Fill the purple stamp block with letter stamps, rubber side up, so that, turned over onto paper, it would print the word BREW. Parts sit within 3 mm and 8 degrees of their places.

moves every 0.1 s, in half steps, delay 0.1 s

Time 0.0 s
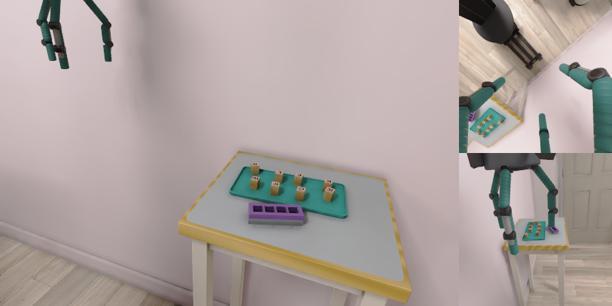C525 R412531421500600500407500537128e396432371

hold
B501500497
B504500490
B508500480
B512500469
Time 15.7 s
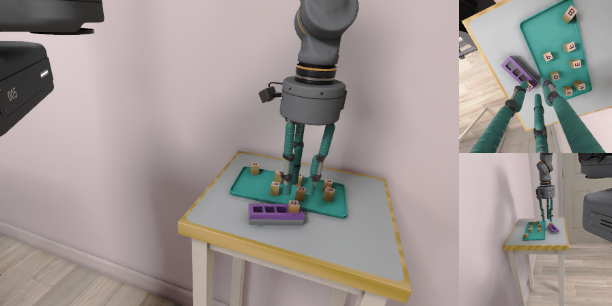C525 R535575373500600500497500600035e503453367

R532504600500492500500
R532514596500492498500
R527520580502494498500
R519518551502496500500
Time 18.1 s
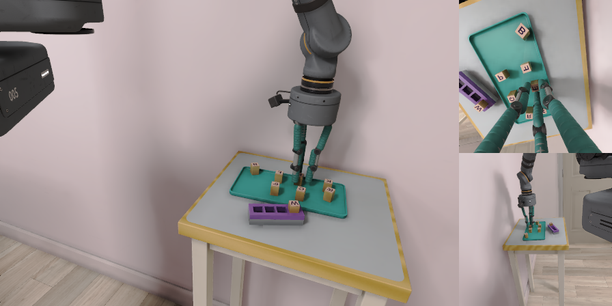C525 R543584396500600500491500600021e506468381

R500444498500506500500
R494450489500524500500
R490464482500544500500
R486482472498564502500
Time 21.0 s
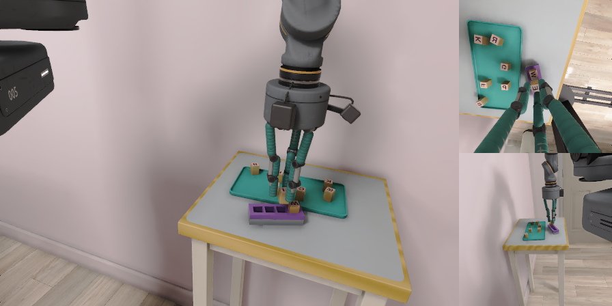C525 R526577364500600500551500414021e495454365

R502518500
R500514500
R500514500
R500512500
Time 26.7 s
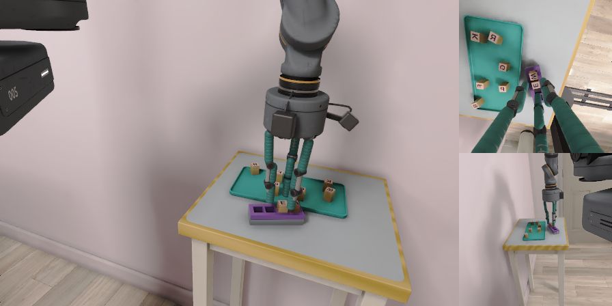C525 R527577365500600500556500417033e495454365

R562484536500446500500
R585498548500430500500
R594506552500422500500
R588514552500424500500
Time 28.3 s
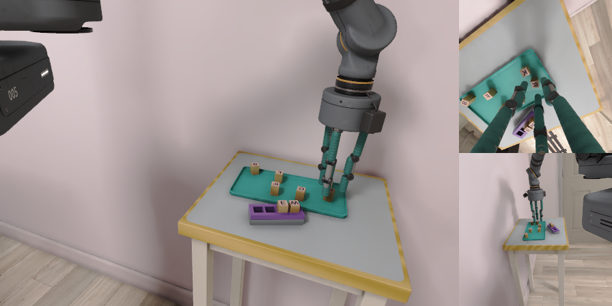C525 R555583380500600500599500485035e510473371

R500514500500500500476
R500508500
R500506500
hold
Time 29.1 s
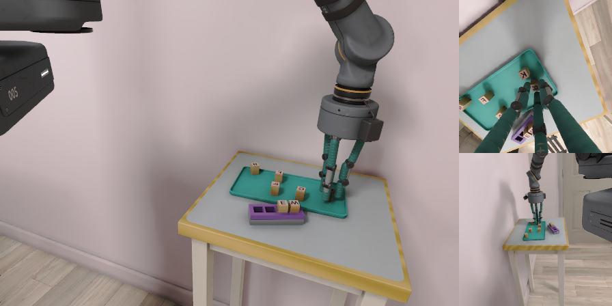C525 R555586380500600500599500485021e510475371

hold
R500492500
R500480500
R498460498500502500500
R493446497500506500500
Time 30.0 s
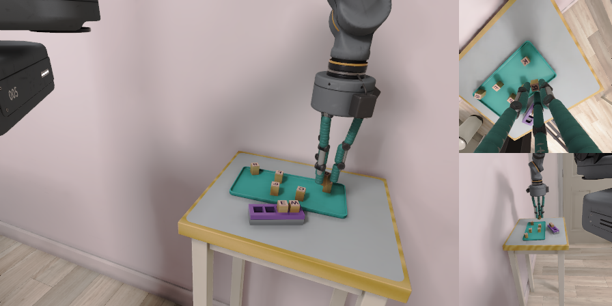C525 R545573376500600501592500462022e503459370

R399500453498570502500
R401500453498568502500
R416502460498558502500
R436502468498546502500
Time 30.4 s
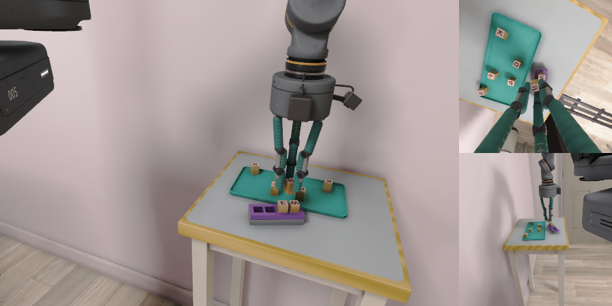C525 R525573366501600501563500423021e493450366

R464508483498526502500
R487512495
R498512500
R502510500
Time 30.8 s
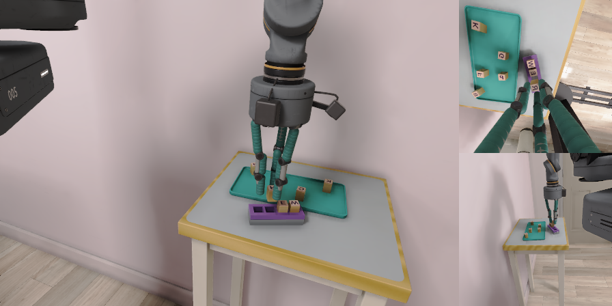C525 R520575364500600500554500416021e492450365

hold
hold
hold
R500510500500502500500
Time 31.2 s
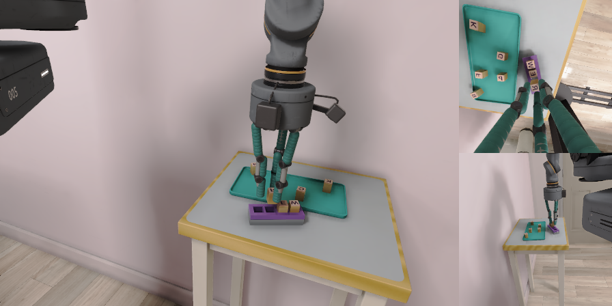C525 R520576364500600500554500416021e492451365

R500518500
R500520500500502500500
R500518500
R498516500
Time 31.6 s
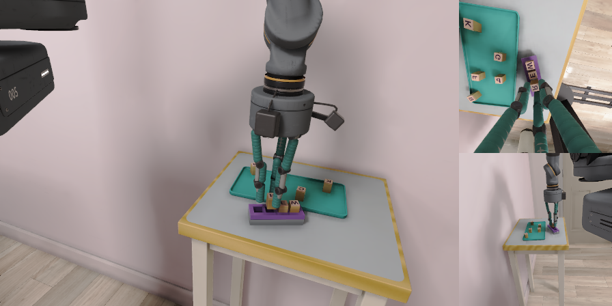C525 R520580364500600500553500415021e494454365

R500514500
R500510500
R500506500500498500500
R500502500500492500500
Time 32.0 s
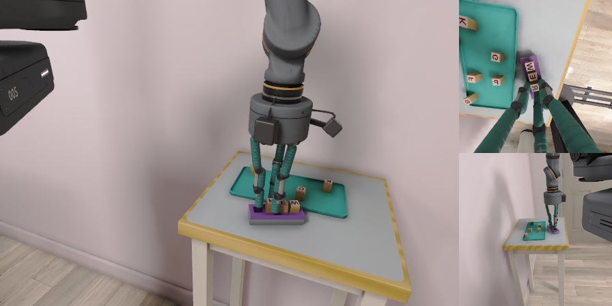C525 R520582364500600500553500415021e495455365

R500500500500486500500
R500500500
hold
hold
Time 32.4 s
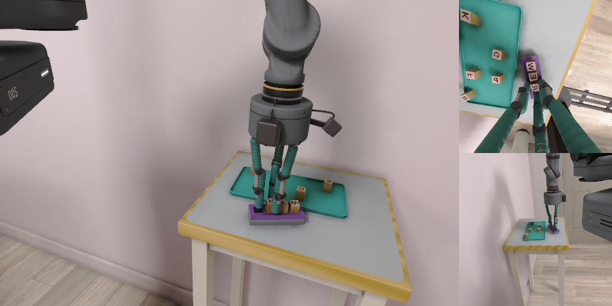C525 R520582364500600500558500419021e495455365

R500500500500504500500
R500500500500508500500
R500502500
hold
hold
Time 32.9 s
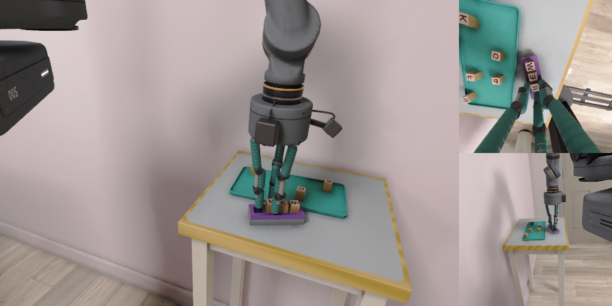C525 R520582364500600500555500417021e495456365

hold
R500502500
R500504500
R500506500
hold
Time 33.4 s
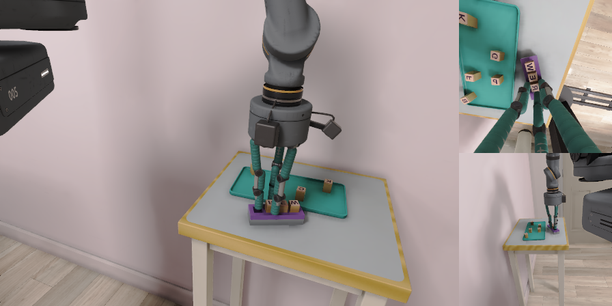C525 R520583364500600500555500417021e496456365

R500502500
hold
hold
R500502500500500500510
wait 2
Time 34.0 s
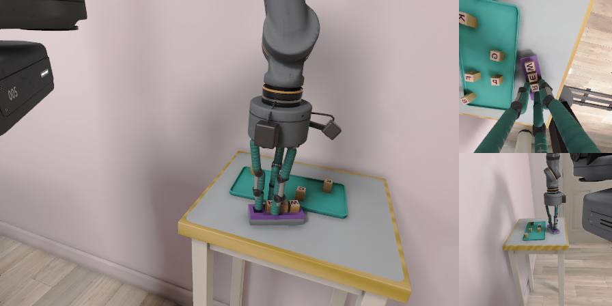C525 R520583364500600500556500417023e496456365

hold
hold
R500500500
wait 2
R500492500
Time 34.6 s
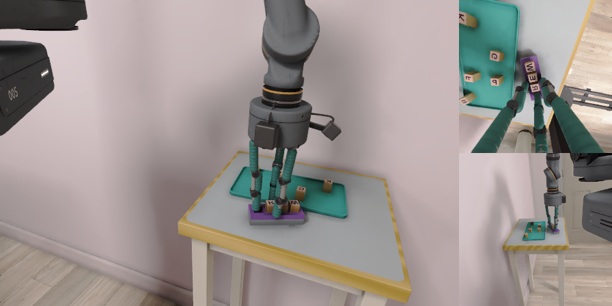C525 R520584364500600500555500417031e496456365

R500482500
R499466504
R499458515500500500504
R496466542500496500500
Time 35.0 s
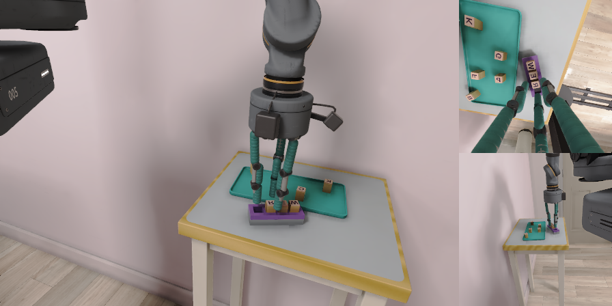C525 R520577365500600500555500417032e493451366

R492482571500494500500
R493494595500492500500
R491500606500490500500
R489504608500490500500
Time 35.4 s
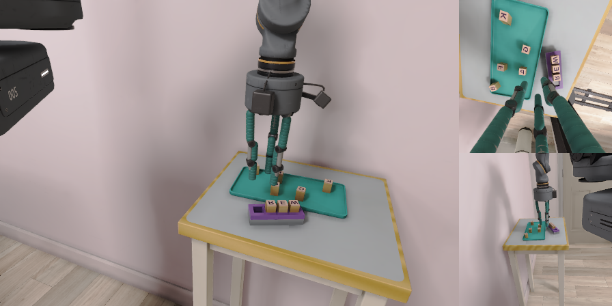C525 R518575384500600500560500420035e488451379

R489506606500490500500
R491512598500490500500
R493520585500492500500
R495520554
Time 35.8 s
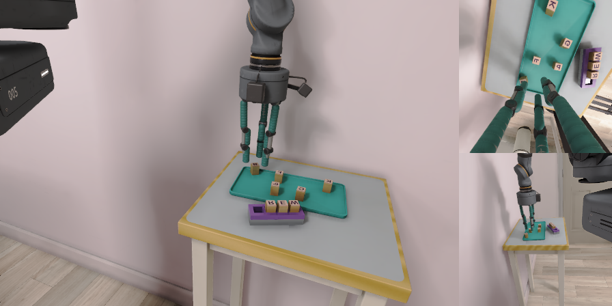C525 R517577405500600499565499424035e485456393

R497514525502498500500
R501506506
hold
hold
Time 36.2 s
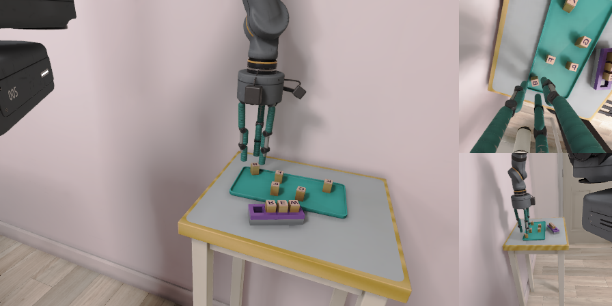C525 R516579408500600500566500425035e485458395

hold
R500506500
R500514498
R500522500
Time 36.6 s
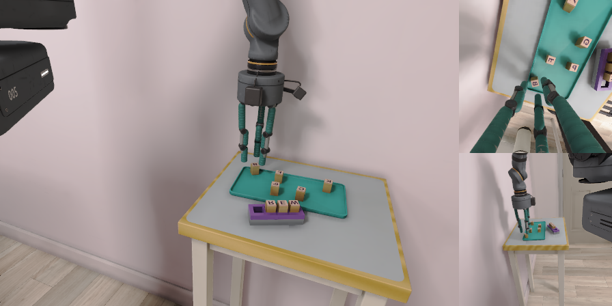C525 R516581408500600500566500425035e486459395

R500524500
R500522500
R500516500500500500476
R500508500
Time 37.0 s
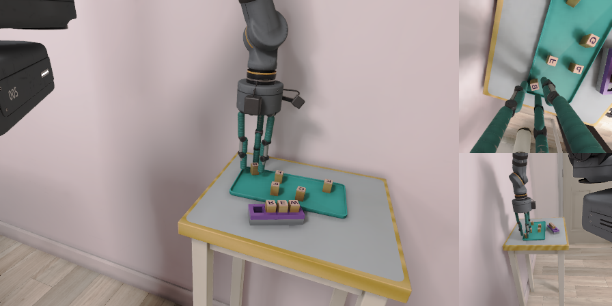C525 R516585408500600500566500425035e487462396

R500504500
hold
hold
hold
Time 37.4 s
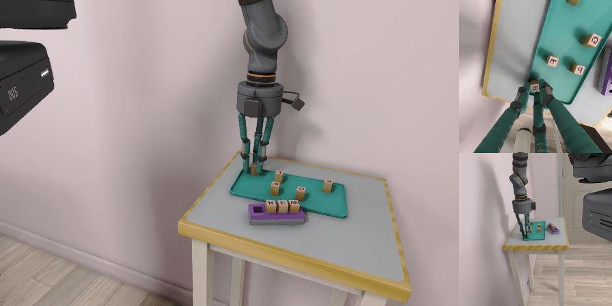C525 R516586408500600500566500425022e487463396

hold
hold
R500492500
R500482500
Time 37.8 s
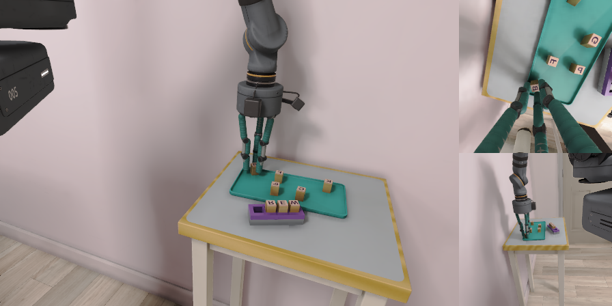C525 R516585408500600500566500425021e487462396

R500462498
R500446492
R497450466500502502500
R497464435500506502500
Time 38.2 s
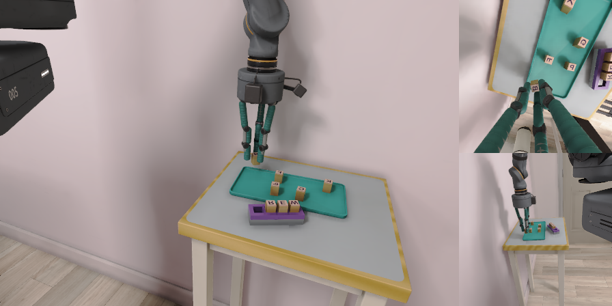C525 R516576405500600500566500425021e484454393

R499482404500510500500
R497494384500510500500
R495500375498510502500
R495500376498510502500
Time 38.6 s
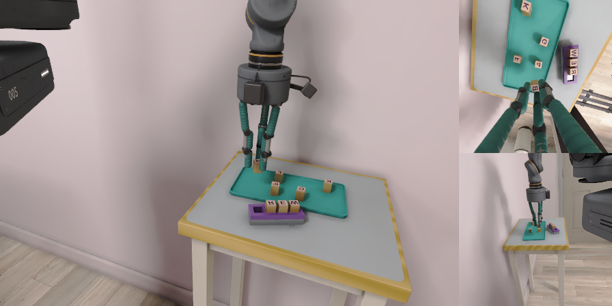C525 R515573382500600501560501420021e487448377

R497502394498510500500
R496502421498508500500
R497506456498504500500
R501512484
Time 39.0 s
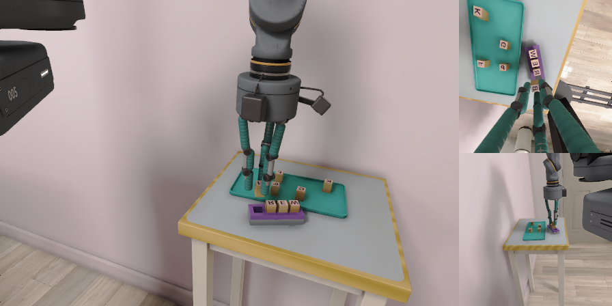C525 R514574364500600501556501417021e489447365

R500512498
R500508500
R500504500
hold
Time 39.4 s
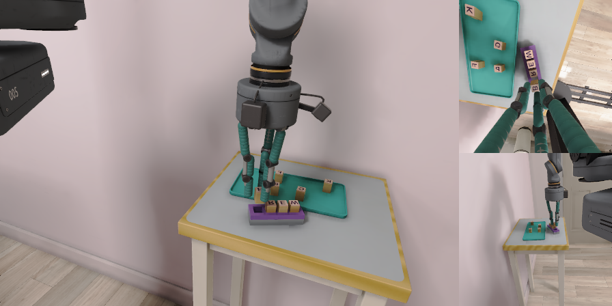C525 R514576364500600500556500417021e490449365

hold
R500512500
R500520500
R500522500
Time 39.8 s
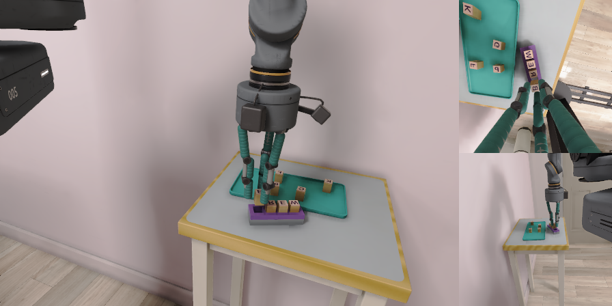C525 R514578364500600500556500417021e491451365

R500518500
R500516500
R500514500
R500510500
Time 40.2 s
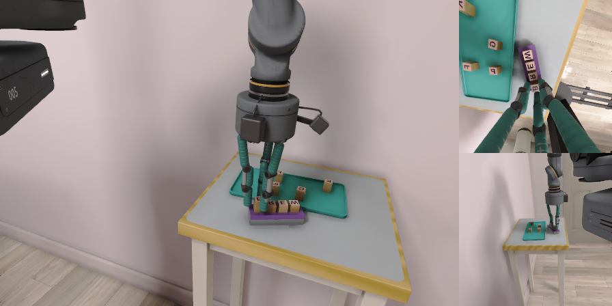C525 R514582364500600500556500417021e493453365

R500506500
R500502500500492500500
R500500500500486500500
R500500500500490500500
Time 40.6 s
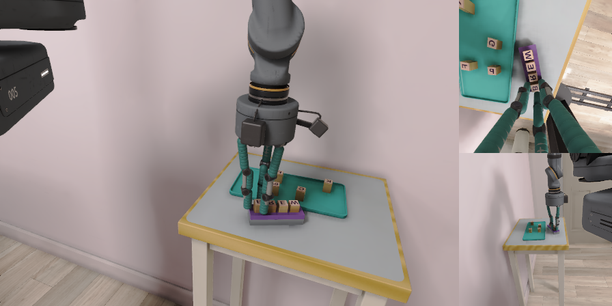C525 R514582364500600500560500420021e494454365

hold
hold
R500500500500502500500
R500500500500506500500
R500500500500506500500
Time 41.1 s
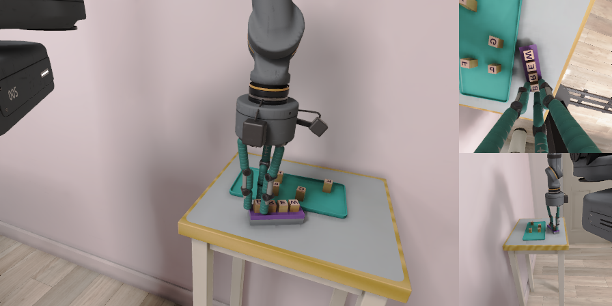C525 R514582364500600500559500420021e494454365

R500500500500504500500
hold
hold
R500502500
R500504500
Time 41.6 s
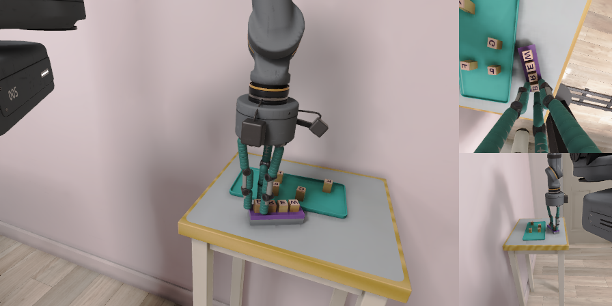C525 R514583364500600500558500418021e494454365

R500506500
hold
R500502500
hold
